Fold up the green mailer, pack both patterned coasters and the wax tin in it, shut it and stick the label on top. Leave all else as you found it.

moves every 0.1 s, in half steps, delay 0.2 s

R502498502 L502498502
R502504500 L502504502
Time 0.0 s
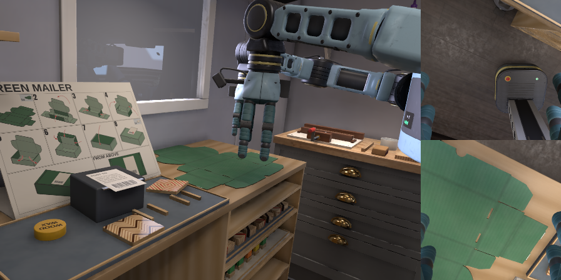C513 R527545497500600500481500402112t519434631i519566631m481566631r481434631e591500538 L522535403500600500519500598112t519566631i519434631m481434631r481566631e576491349

R504514500e498516496 L504514502e498516504
R504526500e498528498 L504524500e498526502
R504526502e498530498 L502524500e498530502
R502514502 L502514500
hold
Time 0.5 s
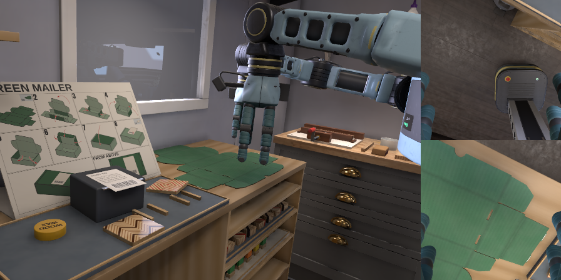C513 R527547496500600500481500402112t519434631i519566631m481566631r481434631e591502538 L522537403500600500519500598112t519566631i519434631m481434631r481566631e576493349

hold
hold
B500501495
B500504482
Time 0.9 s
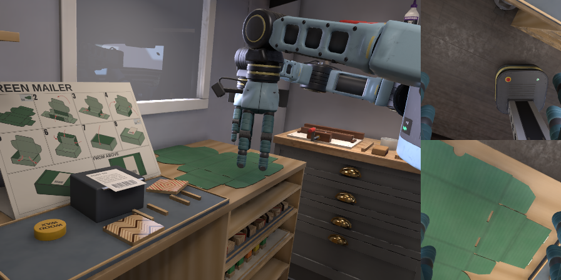C513 R527549497500600500481500402112t519434631i519566631m481566631r481434631e591504538 L522539403500600500519500598112t519566631i519434631m481434631r481566631e576495349

B499507466
B499510451
B499513440
B499515432
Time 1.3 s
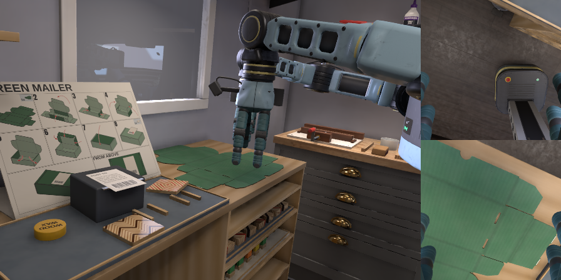C513 R529549501500600500476500403112t519434631i519566631m481566631r481434631e595504540 L520539408500600500524500597112t519566631i519434631m481434631r481566631e571495352

B499515428
B499515428
B499514432
B499512441
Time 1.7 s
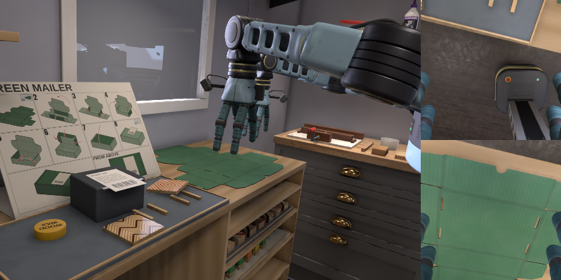C513 R542549519500600500458500409112t519434631i519566631m481566631r481434631e614504544 L514539429500600500542500591112t519566631i519434631m481434631r481566631e554495364

B499510453
B500507467
B500503483
hold
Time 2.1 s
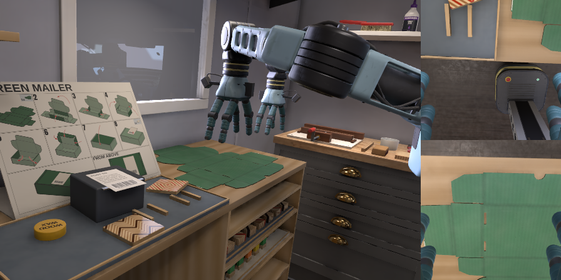C513 R557549534500600500442500419112t519434631i519566631m481566631r481434631e633504545 L513539450500600500558500581112t519566631i519434631m481434631r481566631e539495380

hold
hold
hold
hold
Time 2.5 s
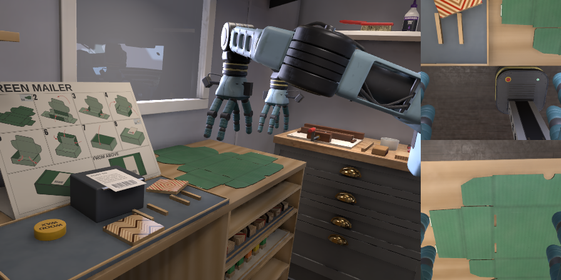C513 R558549535500600500440500420112t519434631i519566631m481566631r481434631e634504545 L513539453500600500559500580112t519566631i519434631m481434631r481566631e539495381

hold
R502500500500500502500
R496506496496502506500
R485516491493506514500
R471524486487510523500
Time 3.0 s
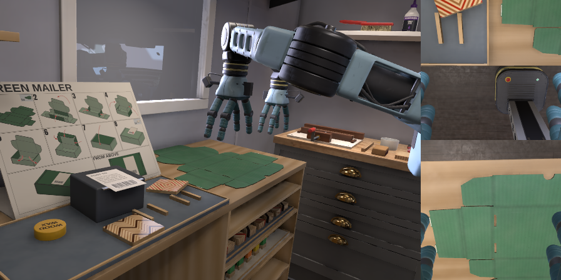C513 R558549535500600500440500420112t519434631i519566631m481566631r481434631e634504545 L513539452500600500559500580112t519566631i519434631m481434631r481566631e539495381

R459532480482514533500e515548513
R447532477474520543500e521562515
R439530477467526554500e529576518
R433518482461534564500e543586520
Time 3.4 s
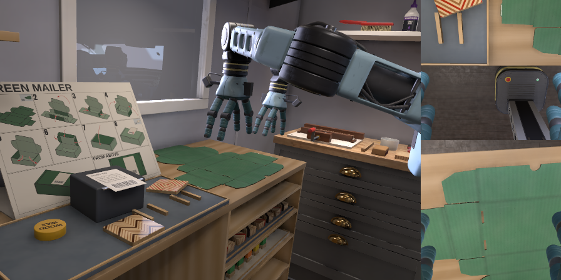C513 R552553532485599492437485424112t519434631i519566631m481566631r481434631e636511547 L513539452500600500559500580112t519566631i519434631m481434631r481566631e539495381

R431500490456540572500e555590519
R438478505450548579500e567594516
R451450527445552587500e581596512
R473424552441554593500e595596507
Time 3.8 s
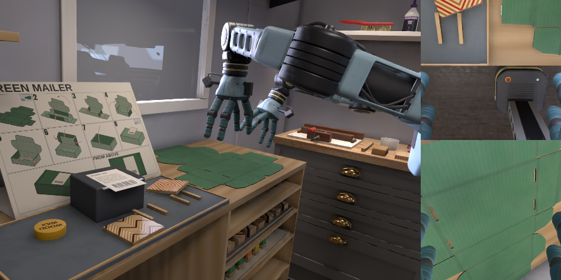C513 R539556529448582478436445446112t519434631i519566631m481566631r481434631e644525550 L513539452500600500559500580112t519566631i519434631m481434631r481566631e539495381

R504396576441554601500e608592500
R546380604456550607500e622580495
R587376620495542602500e632552495
R610376610547532588500e624514501
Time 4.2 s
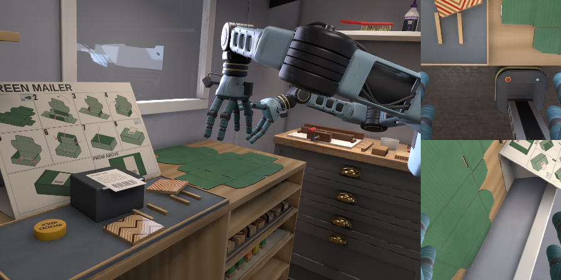C513 R533544536412542480461409483112t519434631i519566631m481566631r481434631e657537551 L513539452500600500559500580112t519566631i519434631m481434631r481566631e539495381

R598368567578518576500e591482509
R551352487574490574500e527464517
R509352405554452569500e465452522
R489384334545414548500e427438524
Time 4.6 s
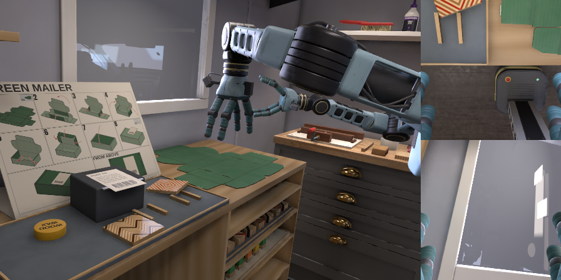C513 R550519555401485499514407466112t519434631i519566631m481566631r481434631e679540552 L514539453500600500559500580112t519566631i519434631m481434631r481566631e539495381

R495446302547392514500e417428520
R512516313557392475500e421418516
R528578352569404440500e431408512
R537622414580426416500e434406506
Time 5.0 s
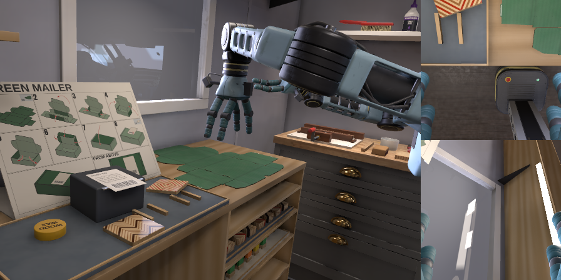C513 R549500533417465457552425460112t519434631i519566631m481566631r481434631e670532555 L513539453500600500559500580112t519566631i519434631m481434631r481566631e539495381

R543640482587454397500e448400501
R548636543590482391500e454404494
R553614593590508393500e461406490
R557580627587528403500e471416488
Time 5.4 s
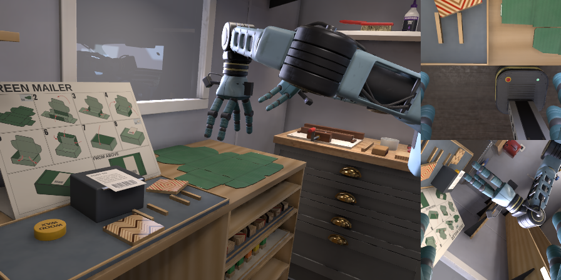C513 R554518512446522419541423452112t519434631i519566631m481566631r481434631e660517557 L513539453500600500559500580112t519566631i519434631m481434631r481566631e539495381

R560548639580542416500
R557518637572548432500
R552500619561546447500
R543488596550538461500
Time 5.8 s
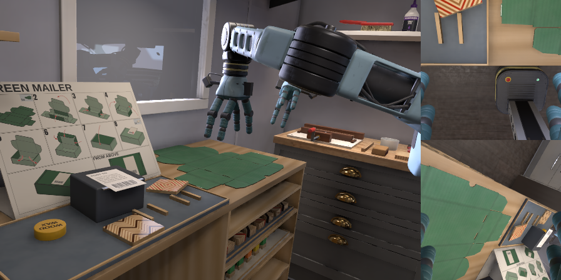C513 R564536531472581449492445417112t519434631i519566631m481566631r481434631e656503555 L513539453500600500559500580112t519566631i519434631m481434631r481566631e539495381

R532486566535528474500
R520488537521518485500
R511494515510508493500
hold
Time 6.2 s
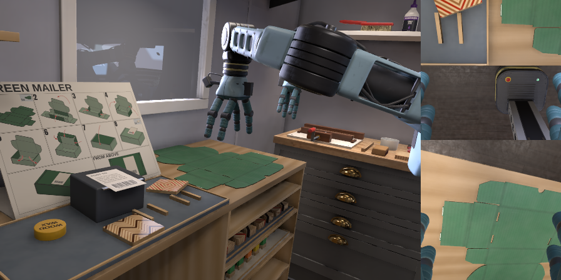C513 R572536551488598483459480411112t519434631i519566631m481566631r481434631e654494553 L513539453500600500559500580112t519566631i519434631m481434631r481566631e539495381

R502498500
hold
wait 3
R504498500
hold
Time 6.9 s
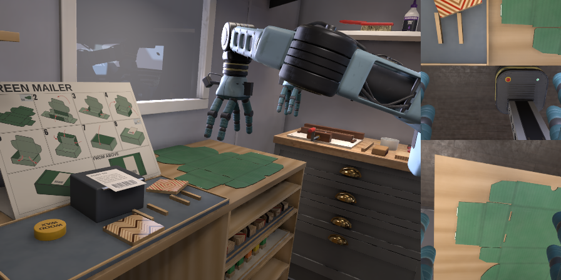C513 R573536552490598486457483411112t519434631i519566631m481566631r481434631e654494553 L513539453500600500559500580112t519566631i519434631m481434631r481566631e539495381

R504498498
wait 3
R483514513496510508500t500506500i500494500m500494500r500506500 L487512523508498504500t500494500i500506500m500506500r500494500
R465530526493520516500t500512500i500488500m500488500r500512500 L471528548516498507500t500488500i500512500m500512500r500488500
R450542537489526523500t500512500i500488500m500488500r500512500 L459540566521496509500t500488500i500512500m500512500r500488500
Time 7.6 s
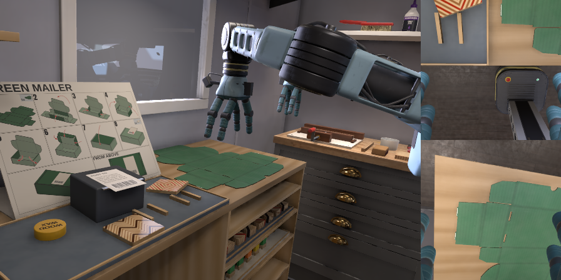C513 R573536552489598485456482412112t519435631i519565631m481565631r481435631e654494553 L513539453500600501559499581112t519565631i519435631m481435631r481565631e539495381

R446544539487528527500t500511500i500489500m500489500r500511500 L456542572523496511500t500489500i500511500m500511500r500489500
R444544539487528527500t500511500i500489500m500489500r500511500 L456542572523496511500t500489500i500511500m500511500r500489500
R446542537487528527500t500511500i500489500m500489500r500511500 L456540572525496513500t500489500i500511500m500511500r500489500
R446542537487528527500t500511500i500489500m500489500r500511500 L456540570525496513500t500489500i500511500m500511500r500489500
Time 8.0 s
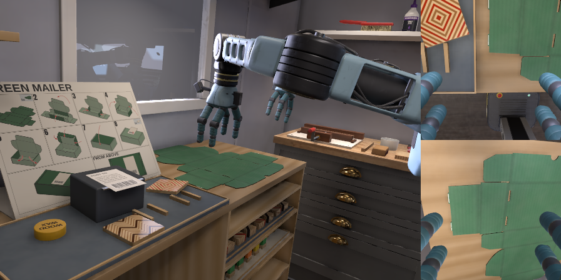C513 R563543559473594481447469421085t519450631i519551631m481551631r481449631e653499554 L505547466495599513558492581085t519550631i519449631m481449631r481551631e537498387

R446542537487530527500t500511500i500489500m500489500r500511500 L456540570525496513500t500489500i500511500m500511500r500489500
R446544539487530527500t500511500i500489500m500489500r500511500 L456542570525496511500t500489500i500511500m500511500r500489500
R444544539489530527500t500504500i500489500m500489500r500511500 L456542572525496513500t500496500i500511500m500511500r500489500
R444542539489530527500t500505500i500495500m500495500r500504500 L456540572525496513500t500495500i500505500m500505500r500495500
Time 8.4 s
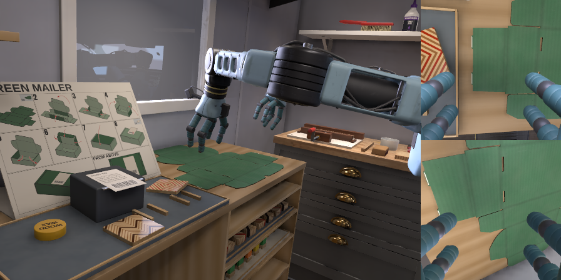C513 R554550565458589480440457432062t519462631i519540632m481540632r481460632e651504554 L498553477489596524557486581062t519538631i519460631m481460631r481540631e536502392

R444542539489530527500i500495500m500495500r500505500 L456540570525496513500i500505500m500505500r500495500
R444542539487530527500t500507499i500493499m500493499r500507499 L456540570525496513500t500493499i500508499m500508499r500492499
R446542539487528527500t500501499i500499499m500499499r500501499 L456540570527496513500t500499500i500501500m500501500r500499500
R444540537487528527500i500499500m500499500r500501500 L454540571525496513500i500501500m500501500r500499500
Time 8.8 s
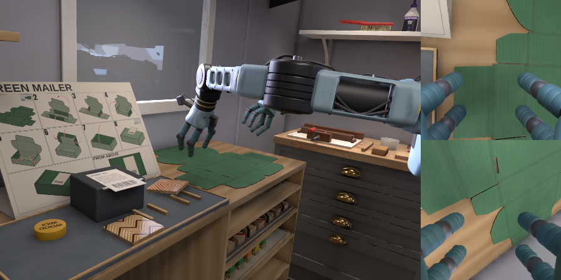C513 R544557572442580483437443446049t519468631i519533632m481533632r481467632e648510553 L490560490483591537556478580049t519532631i519467632m481467632r481533631e536507400

R448538537489528525500t500498500 L457538566525496511500t500502500i500498500m500498500r500502500
R465528526493520518500i500501500m500501500 L470526546
R485514513497512510500 L487514523510498505500
hold
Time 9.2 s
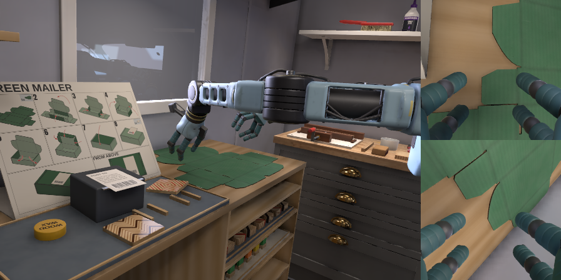C513 R533564579428568488439430462046t519469631i519531631m481531631r481469631e640519549 L482568504477584550556470577046t519531631i519469631m481469631r481531631e538514412

hold
L502498496
hold
hold
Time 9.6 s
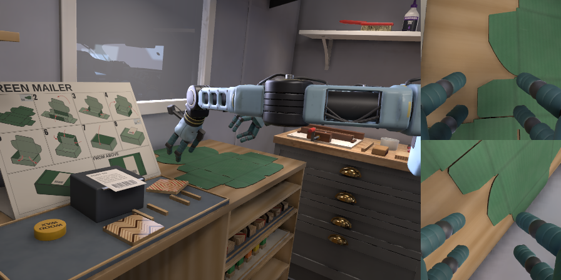C513 R532565580427567490440429464047t519469631i519531631m481531631r481469631e640520549 L481568504475582551556469577046t519531631i519469631m481469631r481531631e538515413

R508524500 L497522490
R514546501 L495542482
R516556501 L495550478
R512548499 L497540484
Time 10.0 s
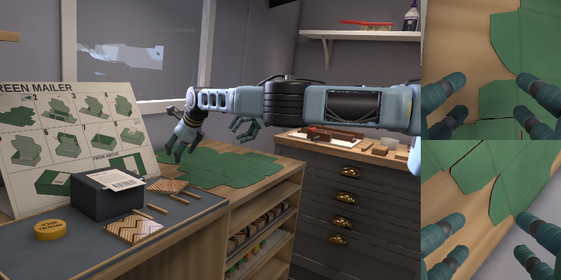C513 R533567580427567490440429464047t519469631i519531631m481531631r481469631e640520549 L480570504475582551556469577046t519532631i519469631m481469631r481531631e538515413

R510536495 L501530490
R508524496 L504522494
R506514496 L504514496
hold
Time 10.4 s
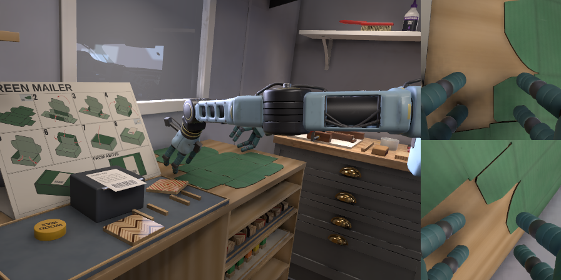C513 R534576581426567490440429464046t519470631i519531631m481531631r481469631e641525548 L480577502475582551556469577046t519532631i519469631m481470631r481531631e538519411

hold
Rt500496501 Lm500497501
Lm500496501
R502502496t500495502 L506508498
R508500492t501494502 L512504493m500495502
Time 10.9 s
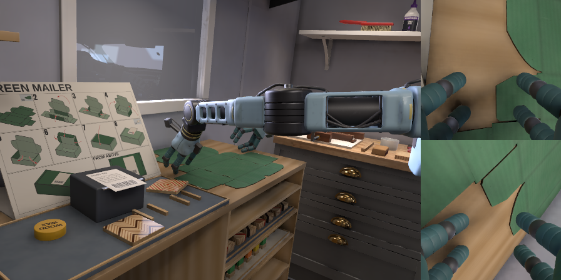C513 R535576581427567490440429464043t518472630i519531631m481531631r481469631e640525548 L480577501474582551556470577046t519532631i519469631m481471630r481531631e538520412

R517498485t501493501 L523502487
R533498474 L539502474m500494502e489484451
R548498465t501492501 L556502461500502498500m500493501
R560500459500500500500t500492501 L568502452
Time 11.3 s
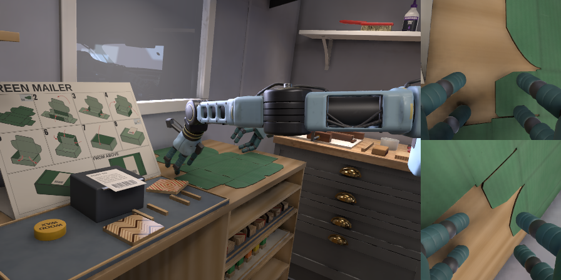C513 R537576579427567490440429464044t519471631i519531631m481531631r481469631e645525550 L482577500474582551556470577046t519532631i519469631m481472631r481531631e537518407

R566500454500502500500 L573502450m500492501
R568502452t500493500 L573504450500502498500
R566502452 L572504452500504498500m500493501
R566504452498500500500t501493500 L570504452
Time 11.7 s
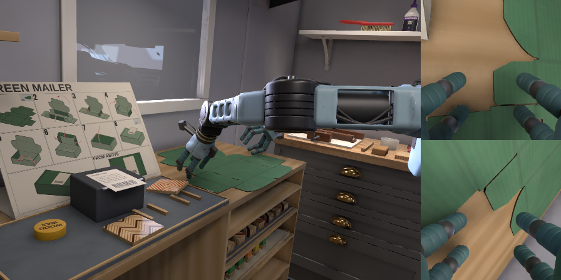C513 R547575572426567491440429464046t518469631i519531631m481531631r481469631e660522556 L494577492475582551557470576046t519532631i519469631m481469631r481531631e535515394

R566504452 L566506454
R564504455498502498500 L554506463
R558504457 L541502474
R546504465 L529478488496502496500
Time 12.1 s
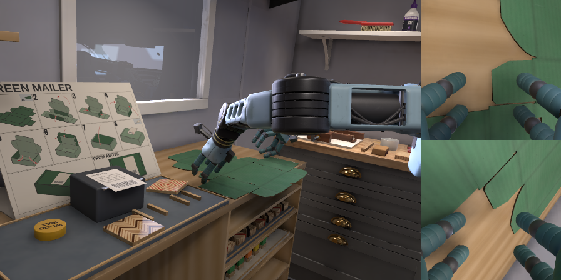C513 R558575564426566492440428465047t519469631i519531631m481531631r481469631e672519558 L504577484475582552558470576046t519532631i519469631m481468631r481531631e536514383

R531502476t500494501 L532456502492502496500
R506496494e502494500 L565456517482502497500m500499500
R482490509496498502500e476496501 L605476522472502498500m500504499
R461492518488492507500e456512498 L634496527464504498500m500505499e494470576
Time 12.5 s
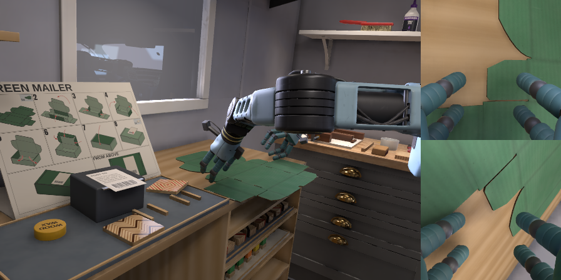C513 R563575560426567492439429466047t519468631i519531631m481531631r481469631e677517558 L511572483477585548558472577046t519531631i519469631m481464632r481531631e536511383

R445496517481486511500e446538495 L642504526462504498500e495472594
R437500513473482515500t499500500e435556487 L644506526460504496500e504472610
R434504510471482518500t500502500 L640510527462504496500
R434504508469482520500t500503499 L615524522470504498500
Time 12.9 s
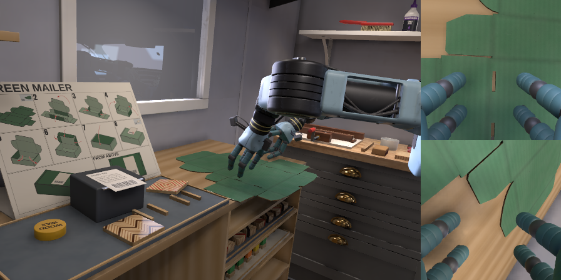C513 R555574563424562480445423469051t519464632i519531631m481531631r481469631e669522558 L534572488479593529560489580046t519532631i519469631m481468631r481531631e536506397

R438504505471482520500t500503499 L583538518480504497500
R456502500479488515500t500503499 L547542510488502499500
Rt500502500 L520538505
L508528500
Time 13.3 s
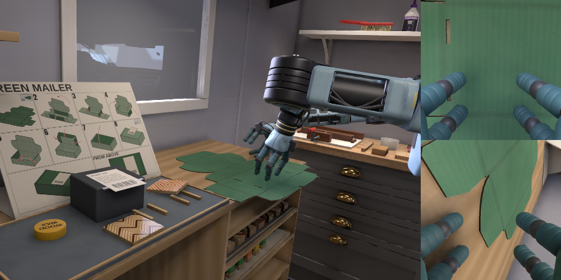C513 R545575564422550463455413477048t519467631i519531631m481531631r481469631e658530554 L550576491480597516561499579046t519532631i519469631m481468631r481531631e537506410

R502496498500500502500 L504520500
hold
hold
hold
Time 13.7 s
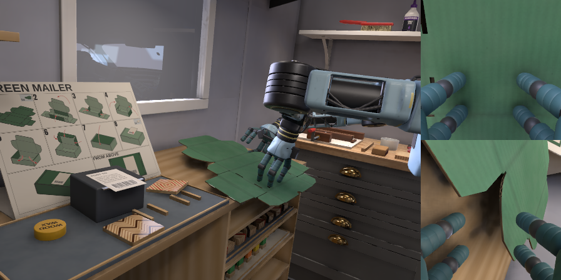C513 R543575564421547461458412479047t519469631i519531631m481531631r481469631e654532552 L551581492480597514561501579047t519532631i519469631m481468631r481531631e538508413

Lm500501500
hold
R487498489 Li500501500
R463498474
R438500459 Lm500502500
R425500450502502500500 Lr500502500
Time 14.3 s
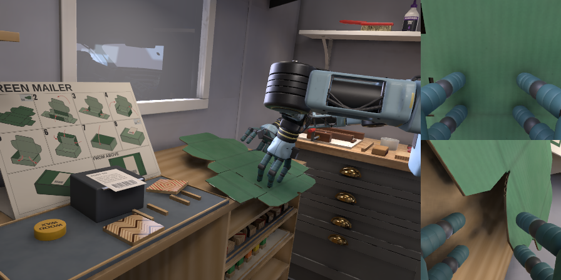C513 R543575564421547461458412479047t519469631i519531631m481531631r481469631e653532552 L551581492480597514561501579047t519531631i519468631m481468631r481530631e538508414

R429494454 Lr500502501
R444486463 Lt500499500
R465474476 L494494502506500506500
R483466487 L483474511517500519500m500502501
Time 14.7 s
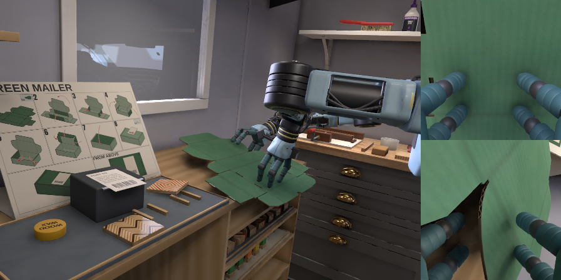C513 R531575557421547461458412479047t519469631i519531631m481531631r481469631e643532547 L551581492480597514561501579047t519532631i519469631m481468631r481531631e538508414

R496468494 L471460524528502535500
R502476498 L468460536537502546500m500500501
L468472544541502552500m500499500r500499500
L469488550543500554500
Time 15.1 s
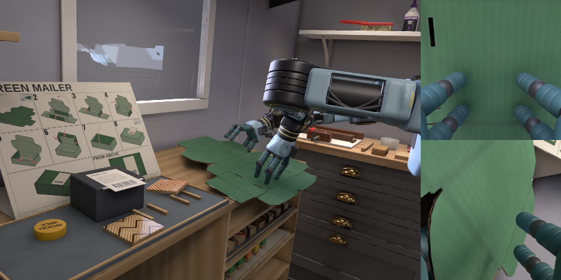C513 R526570554421547462458412479047t519469631i519531631m481531631r481469631e640529547 L547577495469592524561500579045t519531631i519469631m481470632r481532632e538506412

R502498498t500501500 L476506543539500548500
L487522527530500538500
L498530508522500529500e507528526
L504536498517500523500r500500499
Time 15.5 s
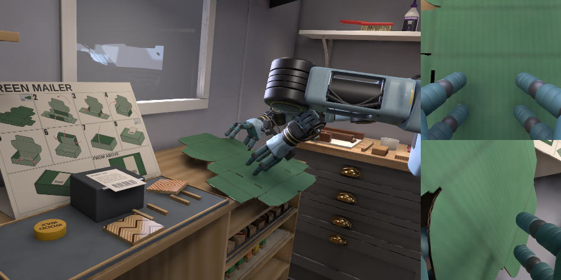C513 R526569554421547462458412479047t519469631i519531631m481531631r481469631e640529547 L542575502446573542561500579045t519531631i519469631m481469632r481532632e539507415

R506490494510490505500 L504534496513500515500
R509478489529474516500 L504528496m500501500
R513464483547460525500
R517458479556452531500 Lr500501501
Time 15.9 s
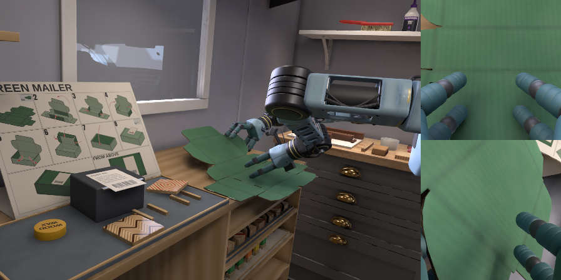C513 R527569554420547461459412477047t519468631i519531631m481531631r481469631e640529547 L542578504436558550561500579045t519531631i519469631m481468631r481530631e540511419

R521454477560448531500t500502500 Lm500502500
R527454473560446529500t500503500 Lr500502501
R534452466558444527500 Lm500503500
R544452460557442525500 L500522496498500498500
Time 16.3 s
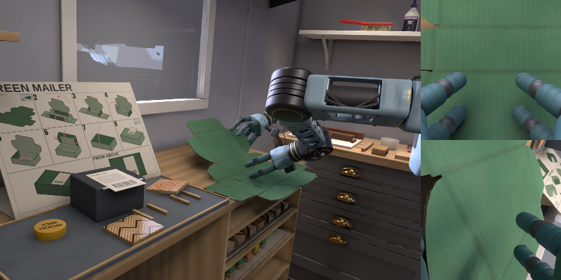C513 R530562550424547454488422439048t519468631i519531631m481531631r481469631e644527549 L542578504435556551561500579045t519531631i519469631m481467631r481530630e540512419

R554456453555440523500 Lm500504500r500503501
R559460449555438523500t500503499 Lm500505501r500504502
R565468446553438523500t500503499r500500499
R571478448553438525500 Lm500506501
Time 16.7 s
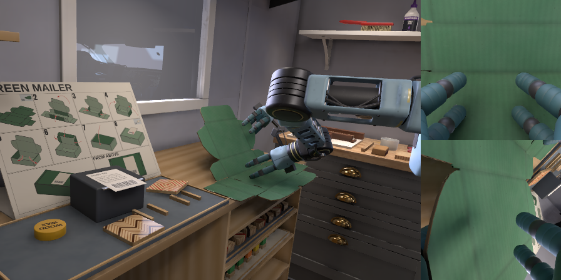C513 R538554544433553447524448418047t519469631i519531631m481531631r481469631e649524553 L542578504435556551562500579045t519531631i519469631m481467631r481529630e540512419

R576490452550438527500
R580500458546440528500 Lr500504501
R579514474539446522500 Lr500504501
R574528494533456516500r500500501 Lm500505500
